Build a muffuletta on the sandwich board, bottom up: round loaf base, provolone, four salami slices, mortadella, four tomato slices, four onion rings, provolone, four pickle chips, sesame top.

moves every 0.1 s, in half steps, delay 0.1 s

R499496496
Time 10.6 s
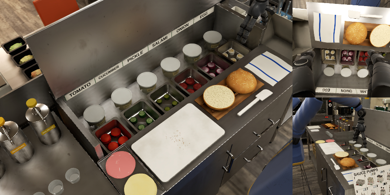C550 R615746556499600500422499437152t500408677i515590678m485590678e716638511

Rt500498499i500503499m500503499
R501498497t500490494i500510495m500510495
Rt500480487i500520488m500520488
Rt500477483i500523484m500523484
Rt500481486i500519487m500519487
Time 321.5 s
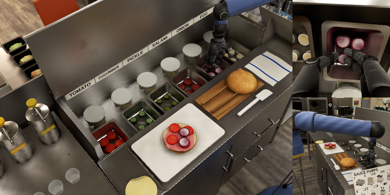C550 R580824582500600500421500439014t500481676i515517678m485518678e681699588

R490492490
R485482486
R481470484
R481460484
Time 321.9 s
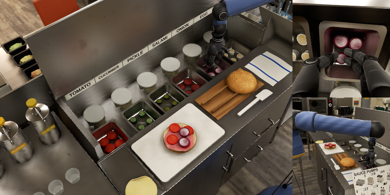C550 R578823580500600500421500439015t500480677i515517678m485518678e679698588

R483458485499502498500t500499500i500502500m500501500
R492470491500512500500
R498486497498522501500t500498500i500503500m500502500
R504496499498526501500
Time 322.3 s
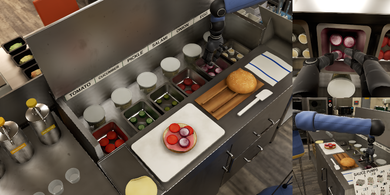C550 R574816578500600500419500442017t500480677i515519678m485519678e677696588

R504496499499528503500t500498500i500502500m500503500
R503494498499528503500t500498500m500502500e511500502
R503494498499526503500t500497500i500503500m500503500
R502494499499526503500t500498500
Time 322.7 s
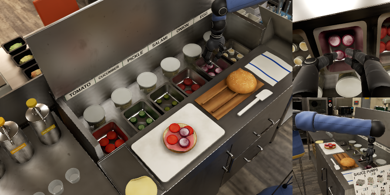C550 R575816578498600499408498460021t500477677i515521678m485521678e679696588

R503494501499528503500t500498500i500503500m500503500
R504496499499528503500m500502500
R504496499499528503500t500497500i500502500m500502500
R504496499499526503500t500498500
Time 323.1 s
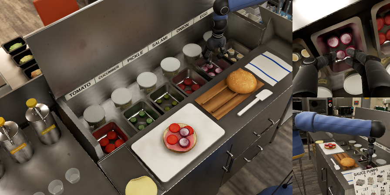C550 R575815579496600499402496480027t500475677i515524678m485524678e682697589

R504494499499526503500t500497500i500503500m500502500
R504494499499528503500m500502500
R503496498502528503500t500497500i500503500m500503500
R502496499502528503500
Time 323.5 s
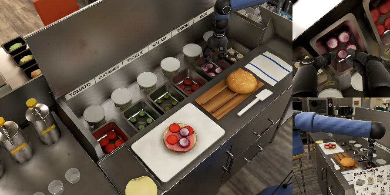C550 R576815579494600499400494500032t500472677i515527678m485526678e685699589

R502494499501528502500t500498500i500502500m500503500
R504494499499526503500i500502500e510502500
R503496498499526503500t500498500i500503500m500503500
R504496499502528503500t500498500i500502500m500502500
